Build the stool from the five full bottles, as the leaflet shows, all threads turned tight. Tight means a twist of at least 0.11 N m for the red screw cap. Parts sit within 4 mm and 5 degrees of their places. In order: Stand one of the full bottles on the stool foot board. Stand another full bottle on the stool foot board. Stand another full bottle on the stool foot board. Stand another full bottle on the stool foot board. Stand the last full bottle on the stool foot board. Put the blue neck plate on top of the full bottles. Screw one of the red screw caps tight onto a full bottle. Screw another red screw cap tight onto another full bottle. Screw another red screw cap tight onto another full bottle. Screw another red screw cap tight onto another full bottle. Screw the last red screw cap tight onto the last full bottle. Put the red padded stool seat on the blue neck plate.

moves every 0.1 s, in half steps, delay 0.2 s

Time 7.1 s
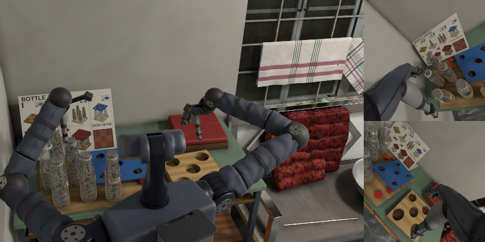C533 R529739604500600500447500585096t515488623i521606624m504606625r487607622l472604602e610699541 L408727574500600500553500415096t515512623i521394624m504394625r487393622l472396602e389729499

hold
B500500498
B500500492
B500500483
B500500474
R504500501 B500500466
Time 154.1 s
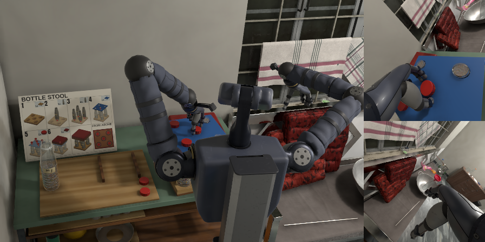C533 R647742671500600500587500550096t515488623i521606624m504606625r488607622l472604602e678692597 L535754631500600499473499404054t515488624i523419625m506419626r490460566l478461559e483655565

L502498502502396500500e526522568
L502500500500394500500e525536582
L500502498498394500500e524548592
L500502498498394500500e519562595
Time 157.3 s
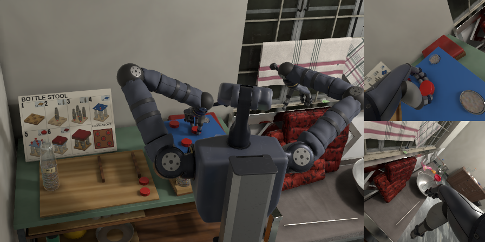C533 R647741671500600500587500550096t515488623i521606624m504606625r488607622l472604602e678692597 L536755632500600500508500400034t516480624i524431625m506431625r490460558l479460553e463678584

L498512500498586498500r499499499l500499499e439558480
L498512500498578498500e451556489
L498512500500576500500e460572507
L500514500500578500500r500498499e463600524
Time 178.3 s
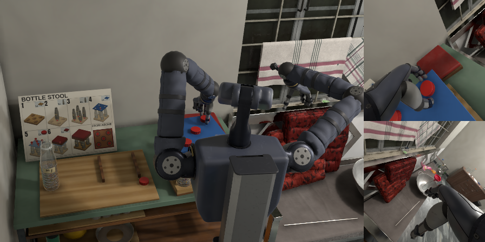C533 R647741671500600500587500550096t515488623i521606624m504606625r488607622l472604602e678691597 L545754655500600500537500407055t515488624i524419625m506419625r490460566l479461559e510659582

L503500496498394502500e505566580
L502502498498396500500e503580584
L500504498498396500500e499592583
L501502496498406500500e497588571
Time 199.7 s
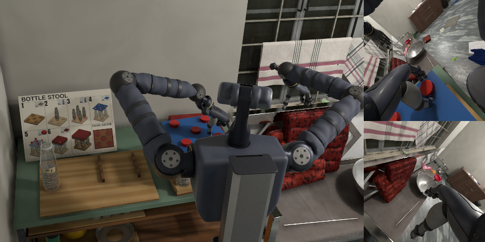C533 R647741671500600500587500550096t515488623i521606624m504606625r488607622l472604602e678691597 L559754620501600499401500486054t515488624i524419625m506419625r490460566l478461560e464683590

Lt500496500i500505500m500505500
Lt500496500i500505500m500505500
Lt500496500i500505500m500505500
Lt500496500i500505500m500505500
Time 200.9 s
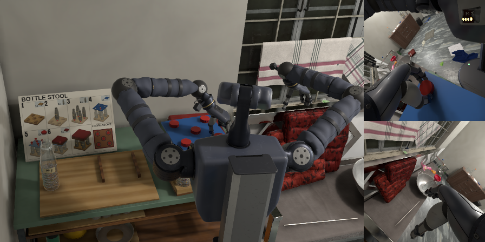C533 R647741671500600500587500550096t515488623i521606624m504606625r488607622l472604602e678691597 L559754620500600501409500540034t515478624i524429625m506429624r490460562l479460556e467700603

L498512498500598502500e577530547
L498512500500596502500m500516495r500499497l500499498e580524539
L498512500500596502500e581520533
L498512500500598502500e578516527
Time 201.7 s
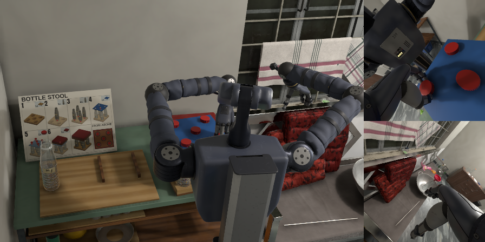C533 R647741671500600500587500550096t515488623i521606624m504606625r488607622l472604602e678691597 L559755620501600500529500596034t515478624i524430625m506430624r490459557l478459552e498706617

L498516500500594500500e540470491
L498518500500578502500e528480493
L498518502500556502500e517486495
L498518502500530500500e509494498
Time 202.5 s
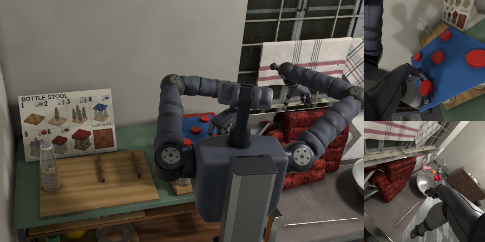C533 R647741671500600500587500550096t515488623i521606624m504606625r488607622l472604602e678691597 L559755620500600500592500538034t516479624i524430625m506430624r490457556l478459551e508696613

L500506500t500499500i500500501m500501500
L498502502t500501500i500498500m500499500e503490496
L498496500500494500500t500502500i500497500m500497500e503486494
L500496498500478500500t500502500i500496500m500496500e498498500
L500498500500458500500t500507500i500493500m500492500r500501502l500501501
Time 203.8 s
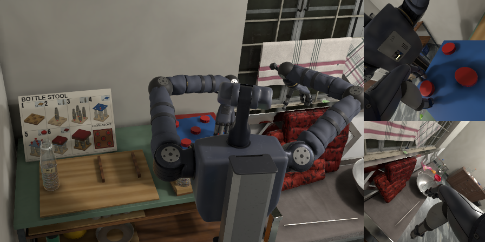C533 R647741671500600500587500550096t515488623i521606624m504606625r488607622l472604602e678691597 L559754620499600500500500600054t515488624i524419625m506419625r490459563l478461558e490700613

L498500500500400498500r500501501
L498500500500400498500r500501501
L500498500502400498500
L500498500502400500500e440450440
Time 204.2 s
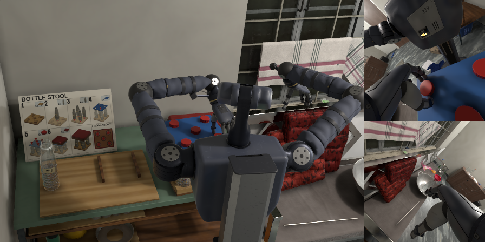C533 R647741671500600500587500550096t515488623i521606624m504606625r488607622l472604602e678691597 L559754620499600499431500572054t515488624i524419625m506419625r490459565l478461560e471703607

L500498500500398500500
L500498500502402498500e485406430
L500498498502422498500
L500498498502444498500
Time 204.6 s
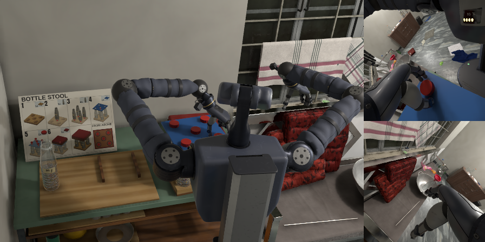C533 R647741671500600500587500550096t515488623i521606624m504606625r488607622l472604602e678691597 L559754620499600499400499503054t515488624i524419625m506419625r490460566l478461560e463688594

L500500500502470500500
hold
hold
L498500500500500500500
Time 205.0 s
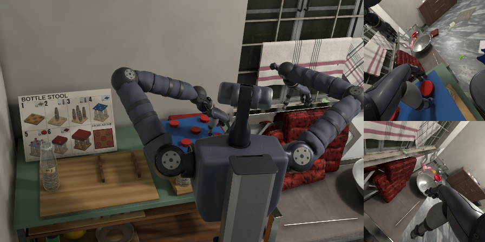C533 R647741671500600500587500550096t515488623i521606624m504606625r488607622l472604602e678691597 L559754620500600500405500468054t515488624i524419625m506419625r490460566l478461560e466678587

L498500498
Lt500496500i500504500m500504500
Lt500495500i500505500m500505500
L500500500t500495500i500505500m500505500
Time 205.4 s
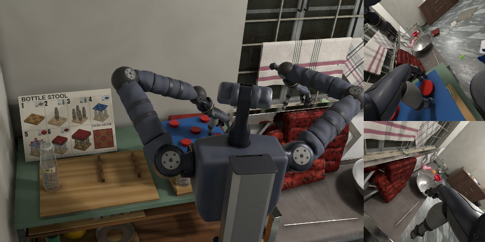C533 R647741671500600500587500550096t515488623i521606624m504606625r488607622l472604602e678691597 L559754620500600500405500468054t515488624i524419625m506419625r490460566l478461560e466678587

Lt500496500i500505500m500505500
Lt500496500i500505500m500505500
Lt500496500i500505500m500505500
Lt500496500i500505500m501500500
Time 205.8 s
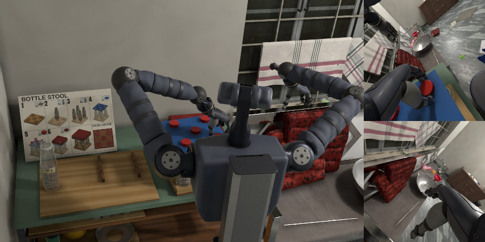C533 R647741671500600500587500550096t515488623i521606624m504606625r488607622l472604602e678691597 L559754620500600500405500468041t515482624i524426625m506426625r490460566l478461560e466678587

Lt500494499i499503499m500503499
Lt501481496i499508498m500509497r500500498l501499498
Lt503471491i498514496m499515495r500500497
Lt502477494i499511497m500512496r500500497l501499497
Lt502477494i498513497m500513496r500500497
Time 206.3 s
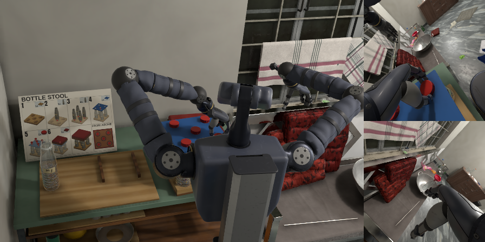C533 R647741671500600500587500550096t515488623i521606624m504606625r488607622l472604602e678691597 L559754620500600500405500468036t515479624i524428625m506428625r490460565l479461559e466678587

Lt502477494r500500497l500500498
Lt502476493r500500497l500500498
hold
L500500500t502474493i499514497m500514496r500499497l500499498
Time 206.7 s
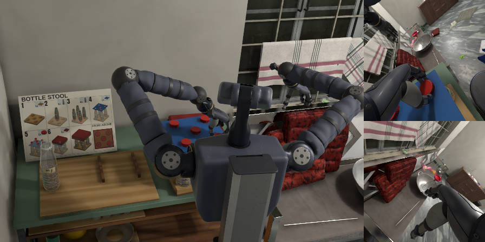C533 R647741671500600500587500550096t515488623i521606624m504606625r488607622l472604602e678691597 L559754620500600500405500468035t515479624i524429625m506429625r490460561l479460556e466678587

L500502500500504500500l500499498
L500504498500520500500t502473492m500514495r500499498l500499498e489530516
L500506498500542500500t502472491r500499498l500499498
L500512500500568500500t503470490i497515496m500515494e481592558
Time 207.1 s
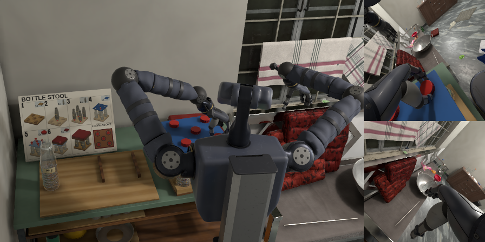C533 R647741671500600500587500550096t515488623i521606624m504606625r488607622l472604602e678691597 L559754620500600500403500475034t515479624i525429625m506429625r490459558l478459553e465680589

L498518500500586502500t503467489i497516496m500516494r499499499e500600567
L498522498498596502500r499499499e522590567
L500526498498598502500t503467489e543574563
L500526498498598502500e558556558
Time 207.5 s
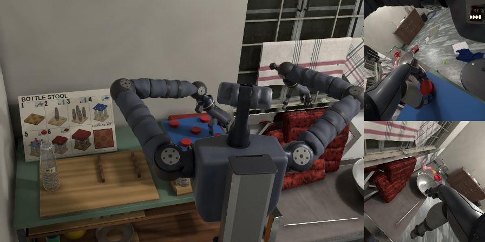C533 R647741671500600500587500550096t515488623i521606624m504606625r488607622l472604602e678691597 L559755620500600501406500533034t515478624i524430625m506430625r490458556l478458551e465699601

L498526500498600502500e571546554
L498526500498600502500e579534547
L498526500500598502500e580526539
L496526499500600502500e581524533
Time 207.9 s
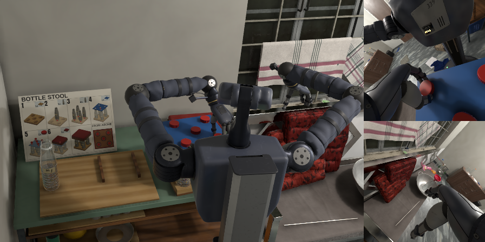C533 R647741671500600500587500550096t515488623i521606624m504606625r488607622l472604602e678691597 L559755620501600500452500588034t518479624i523430625m506430624r490458556l478458551e479707612

L496526499499600504500e580520527
L496526501500598502500e574514520
L496526501500598502500e568484507
L493526503502600502500t495466489i500517496r500499500e564452494
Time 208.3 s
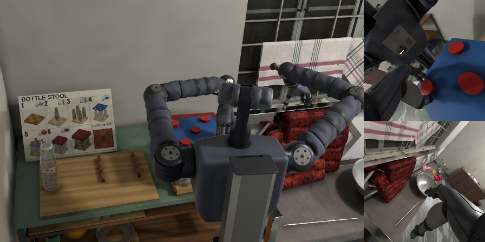C533 R647741671500600500587500550096t515488623i521606624m504606625r488607622l472604602e678691597 L559755619501600500522500597033t524479624i522430625m506434624r490458556l478458551e495709617

L493526505502598502500e552460491
L493526507500582502500e533484496
L490524508498560502500e519492497
L490524510498534500500t484468491m500507497
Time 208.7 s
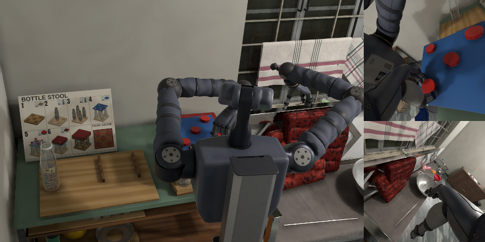C533 R647741670500600500587500550096t515488623i521606624m504606625r488607622l472604602e678691597 L560755618500600500578500563028t537477623i520431624m506438623r490457556l478458551e506700615

hold
L492524511500508500500
hold
L494522511t488475494i501511498m500504498
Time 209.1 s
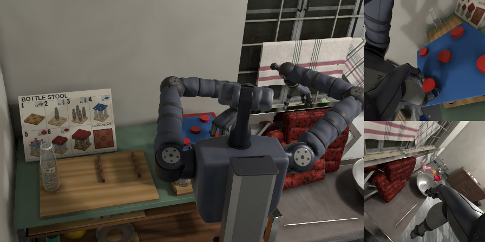C533 R647741670500600500587500550096t515488623i521606624m504606625r488607622l472604602e678691597 L559755618500600500585500553026t540476622i520431624m506440622r490457556l478458551e507698614

L492516511t495492499i501504499m500501499
L492508511t500501500i500499500m500499500e499490496
L494500509t499503500i500498500m500497500e501484494
L497492507t499503500i500497500m500496500e501484494
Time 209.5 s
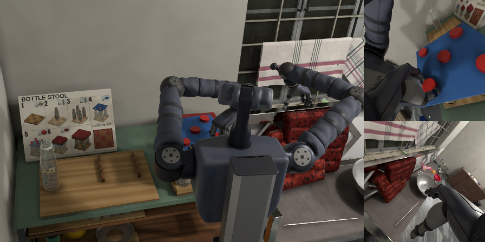C533 R647741671500600500587500550096t515488623i521606624m504606625r488607622l472604602e678691597 L559755619500600500586500551027t541477622i519430623m505440622r490457556l478458551e508697614

L497472504t499504500i500496500m500495500e503466484
L498454502t489512502i501487502m501482502r500502503l500501501e504450476
L500466500t487516502i502482501m501475502r500501503l501503503e503466482
Lt482512502i503487501m501480502r500502506l500501504
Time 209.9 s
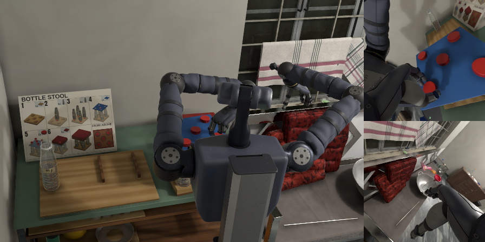C533 R647741671500600500587500550096t515488623i521606624m504606625r488607622l472604602e678691598 L558749620500600499586500551041t538483623i519423624m505431623r490457557l478459552e508690611

Lt486506501i503496500m500492501r500500504l500501503
Lt490501500r500500502l500500502
Lt494500500r500500502l501500502
Lr500500502
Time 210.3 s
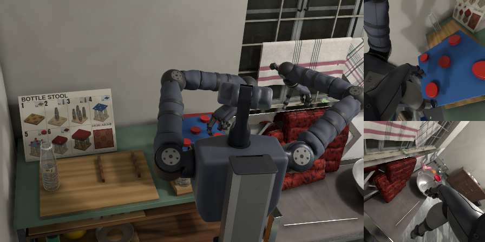C533 R647741671500600500587500550096t515488623i521606624m504606625r488607622l472604602e678691597 L558748620500600500586500550068t519495625i523412625m506412625r490459562l478461556e509689610

Li500499500
Lt499504500i500495501m500497500r500500503l500501501
Lt500510500i499489500m500491500r499500527l502504514
Lt500515499i498489500m499485500r498475552l500493539
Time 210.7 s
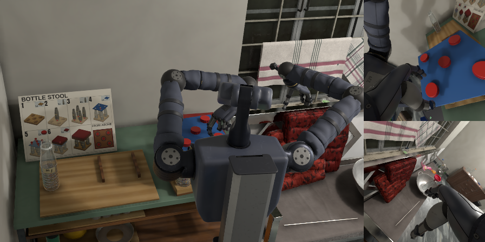C533 R647741671500600500587500550096t515488623i521606624m504606625r488607622l472604602e678691597 L558748620500600500586500550070t515496625i523410626m506411625r490459564l478461557e509689610

Lt500513498i498489498m498485500r496445552l495460548
Lr499437527l491435529
Lr500465506l494446505
Lt500501500r501484498l499477495
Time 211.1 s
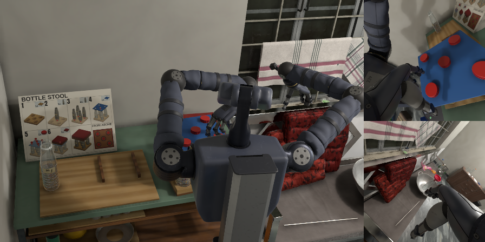C533 R647741671500600500587500550096t515488623i521606624m504606625r488607622l472604602e678691597 L558748620500600500586500550096t515511623i521396624m504394626r487411624l474424610e509689610

Li500499500r500493499l500491495
hold
hold
R493498503 L498494502503476496500e487508504
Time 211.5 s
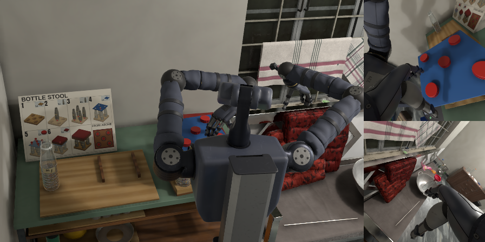C533 R647741671500600500587500550096t515488623i521606624m504606625r488607622l472604602e678691597 L558748620500600500586500550096t515513623i521394624m504394625r488394622l472397603e509689610

R484496509 L495484507507438495500
R470494517500502502500 L487472518509416494500
R461492521499502506500 L480464529511412494500
R457492525498504510500 L479462535511414496500
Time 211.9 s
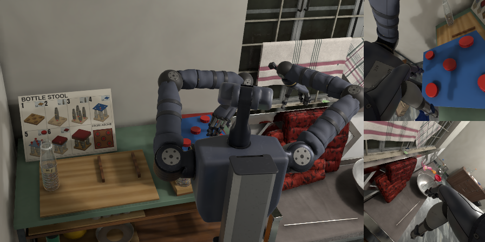C533 R644741673500600500587501550096t515488623i521606624m504606625r488607622l472604602e675690600 L558745622502600505561495579096t515512623i521394624m504394625r488393622l472396602e503689610

R457494525500504510500 L481466539510416500500
R457496525500504510500 L480472543510416502500e460486484
R456498526498506512500 L477480547512416502500
R456502526498506512500 L477486549511416504500e459504492
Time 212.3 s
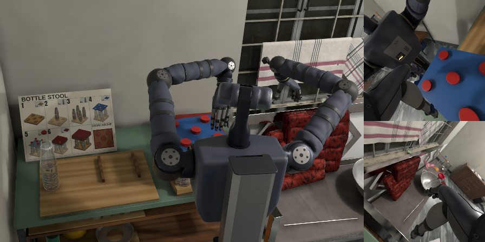C533 R634739679492600499588507547096t515488623i521606624m504606625r488607622l472604602e668688606 L553737631497599513500487599096t515512623i521394624m504394625r488393622l472396602e494687607

R456504526500504510500 L476492551511416504500e459520501
R459508525500504510500 L476496552509416506500
R459514525500504512500 L476498552507416507500
R461518523500506512500 L478498553506416509500
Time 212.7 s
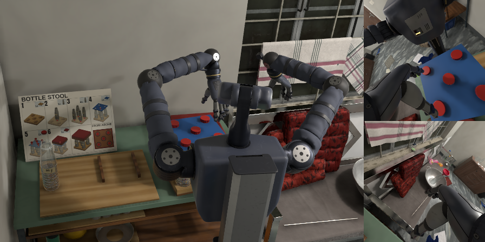C533 R624740685484599498589515543096t515488623i521606624m504606625r488607622l472604602e661688612 L547735642484598515441478578096t515512623i521394624m504394625r488393622l472396602e485689606

R461520523500506510500e470504521 L478500553506416511500
R461522523500504510500 L476504554504416513500e495496495
R461524521500504510500 L476508554502416513500e501496496
R461528521500506512500 L476512554500416510500e509492498
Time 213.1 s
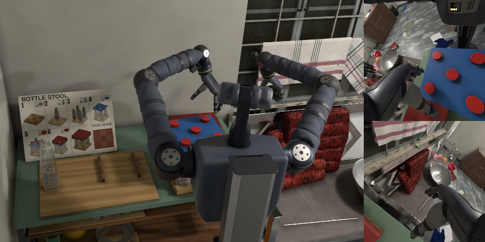C533 R615745690476597499589523540096t515488623i521606624m504606625r488607622l472604602e655690617 L542735654469595503408470526096t515512623i521394624m504394625r488393622l472396602e483687605

R463526522500504512500 L476514554498416512500e509500504
R465526522500504510500 L476520552496416511500e508516514
R463528522500506510500 L476526552496416509500e507522516
R461528521500506512500 L474530550494416509500
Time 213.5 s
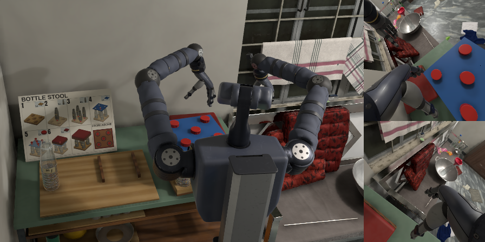C533 R607750695468595499588530537096t515488623i521606624m504606625r488607622l472604602e649694622 L537738665467592479414462467096t515512623i521394624m504394625r488393622l472396602e485688606

R461526521500504512500 L475534546490416508500
R465528522500504510500 L475536544491416506500
R465528522502504511500 L476538542491416504500
R463526522502506511500 L474538542489416502500e510538520
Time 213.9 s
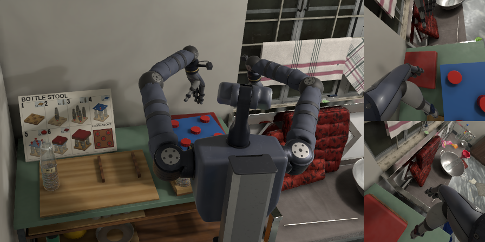C533 R598757700460592500586538533096t515488623i521606624m504606625r488607622l472604602e644699626 L532746675483588456453454425096t515512623i521394624m504394625r488393622l472396602e489693609

R461526521500506510500 L472540540489416502500e510544522
R461528521500506510500 L472542540490416500500e513538519
R461528521500504512500 L475540538490416498500
R464526520502504513500 L475538536491416496500
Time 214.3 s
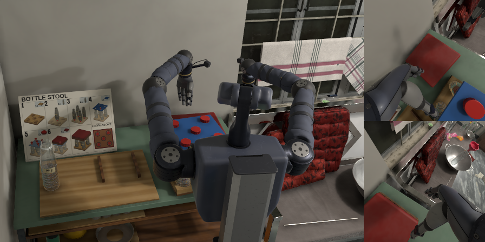C533 R590763705453588503585544530096t515488623i521606624m504606625r488607622l472604602e637704630 L527754684514584448506446416096t515512623i521394624m504394625r488393622l472396602e492701614

R466528520502506511500 L473538534491414494500
R463528522500506510500 L473540534491414492500
R461526521500504510500 L473540534494416491500
R461528521502504511500 L476540532496416491500
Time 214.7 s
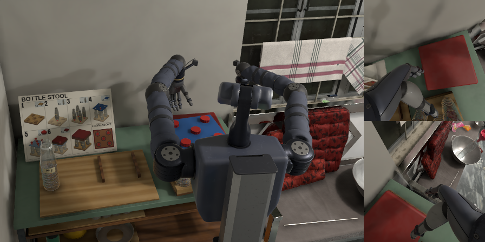C533 R581769710446584505582551527096t515488623i521606624m504606625r488607622l472604602e631710633 L523763692548579462553439440096t515512623i521394624m504394625r488393622l472396602e494709617

R464530520502506511500 L476540530496416489500
R466532518502506511500 L478540529498416489500
R468534518502504511500 L481542525500414490500
R470538517500504510500 L485546524502426490500
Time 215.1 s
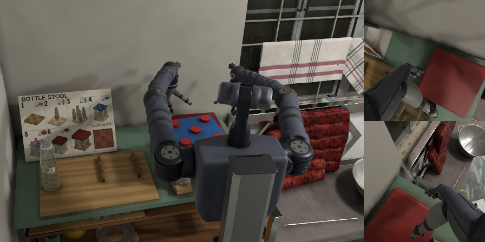C533 R573775715439579508578557524096t515488623i521606624m504606625r488607622l472604602e623717635 L518771701568573498572433484096t515512623i521394624m504394625r488393622l472396602e491715617

R475542514501504508500 L488550520501444492500
R481546513 L491552517501464496500
R486548508 L493554515
R491542504 L494548509
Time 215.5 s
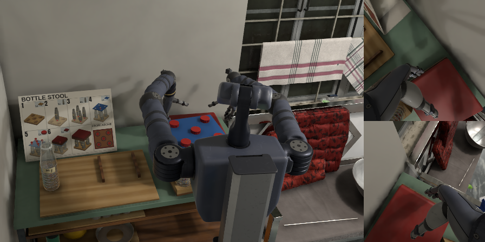C533 R567784718435576509575562523096t515488623i521606624m504606625r488607622l472604602e616725636 L515782707566569529569429515096t515512623i521394624m504394625r488393622l472396602e488720617

R495532503 L497538504
R498520500 L500522500
hold
hold
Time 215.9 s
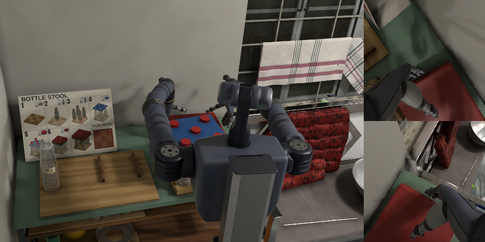C533 R566792719435575509575562523096t515488623i521606624m504606625r488607622l472604602e612730635 L515791708566570529568429516096t515512623i521394624m504394625r488393622l472396602e491726618

L500500500
hold
hold
hold
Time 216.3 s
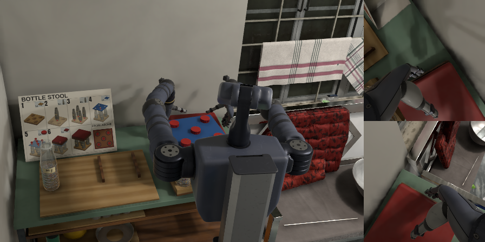C533 R566792719435575510575562523096t515488623i521606624m504606625r488607622l472604602e613730636 L515791708566570529569429516096t515512623i521394624m504394625r488393622l472396602e491726618

hold
R502498500
hold
R502500500
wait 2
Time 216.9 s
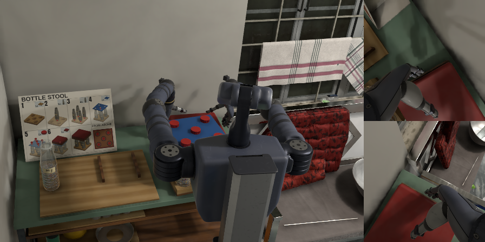C533 R566792719435576510575562523096t515488623i521606624m504606625r488607622l472604602e613730636 L515791708565570529569429516096t515512623i521394624m504394625r488393622l472396602e491726618

R504524489e520496502 L503522493
R508544481500502500500 L509544485500502500500
R507544485 L506544489
R501534494 L502532498
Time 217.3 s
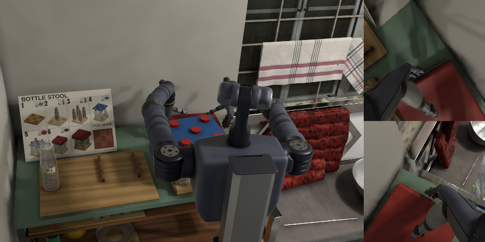C533 R567797717435576510575562523096t515488623i521606624m504606625r488607622l472604602e616730636 L516796706566570529569429515096t515512623i521394624m504394625r488393622l472396602e489727618

R493522497 L506520501
R486508497 L512510502
R480500496 L518502503
R479500494 L524500502
